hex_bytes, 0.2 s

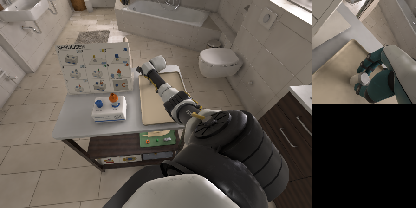R -38 650 711, 0 100 0, -32 0 95, 19, tips 16 29 124, 24 63 125, 6 64 125, -10 40 63, -21 39 57. Base. Head -47 52. Camera 700, 0 79 61, 100 0 0

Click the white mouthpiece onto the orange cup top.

8177E7699800800800F508028148008008008007FE7F48008017FA7ED8078017E9800800800800800
